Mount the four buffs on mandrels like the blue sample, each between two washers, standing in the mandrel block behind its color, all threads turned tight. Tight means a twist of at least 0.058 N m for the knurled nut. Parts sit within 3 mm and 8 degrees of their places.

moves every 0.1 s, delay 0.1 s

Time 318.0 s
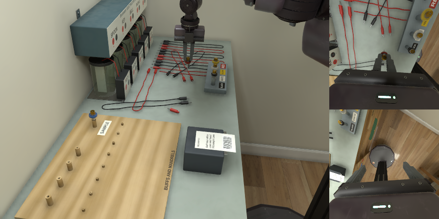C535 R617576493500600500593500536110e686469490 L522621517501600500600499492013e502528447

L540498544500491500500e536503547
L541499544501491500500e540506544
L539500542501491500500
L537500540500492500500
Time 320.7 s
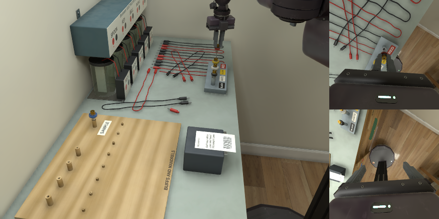C535 R617576493500600500593500536110e686469490 L556625557500600500598500521013e548535485

L500503498
L500502498
L501502497
L501502497
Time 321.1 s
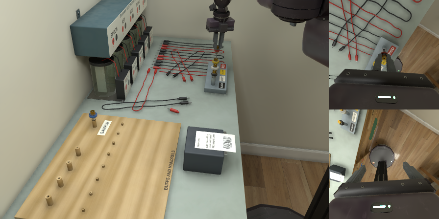C535 R617576493500600500593500536110e686469490 L556627557500600500598500521013e549536485

L500503497
L500504497
L500505497
L500505497
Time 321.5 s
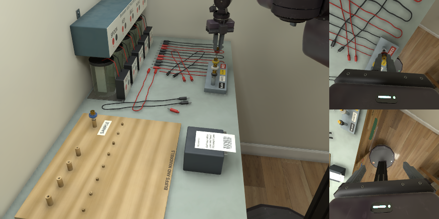C535 R617576493500600500593500536110e686469490 L556628557500600501598500521013e549537485

L500504497
L500504497
L500504497
L500504497
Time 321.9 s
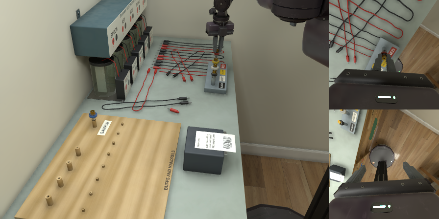C535 R617576493500600500593500536110e686469490 L556631557500600500598500521013e550539486

L500503497
L500502497
L500502497
L500502497
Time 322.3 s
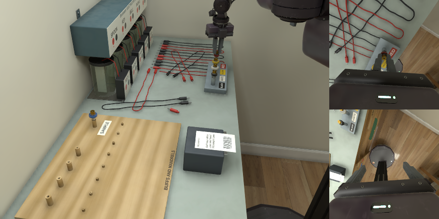C535 R617576493500600500593500536110e686469490 L556633557500600500598500521013e551541486

hold
hold
hold
L500500497
L500500497500504500500
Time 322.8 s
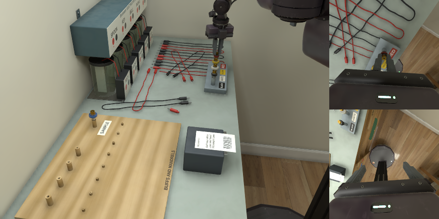C535 R617576493500600500593500536110e686469490 L556634557500600500598500521013e551541486

L501500497500524500500
L500500497500545500500e503492502
L500500497500554500500
L500500496500555500500
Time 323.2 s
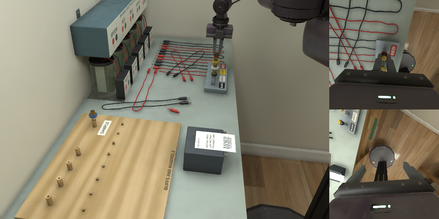C535 R617576493500600500593500536110e686469490 L556634557500600500597500474013e551539486

L500500496500556501500e504500502
L500500497500556500500e506505502
L500500497500556500500e504502501
L501500496500556500500e504503501
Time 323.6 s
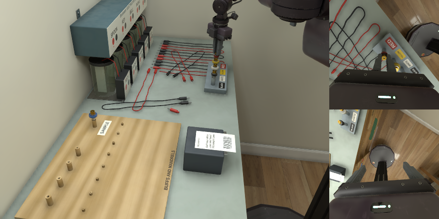C535 R617576493500600500593500536110e686469490 L556634557500600500544500410013e551536486

L500500496500556500500e504506501
L500500497500556500500e504504500
L500500496500555500500e504502502
Re499501501 L500500496500555500500e505503501
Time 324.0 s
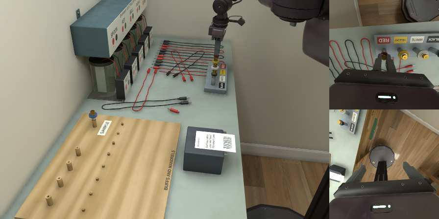C535 R617576493500600500593500536110e686469490 L556634557500600500460500408013e551536486

L500500497499556500500e507503501
L500500497500556500500e505505501
L500500496500556500500e504505502
L500500497500556500500e504502501
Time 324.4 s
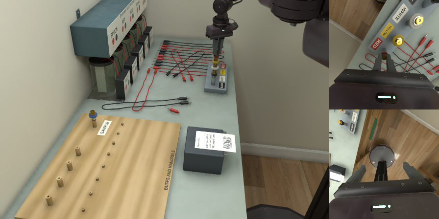C535 R617576493500600500593500536110e687469490 L556634557500600500405500470013e551536486

L500500497500556500500e504503501
L500500496500556500500e503506501
L500500496500556500500e503504502
L500500497499556500500e506502501
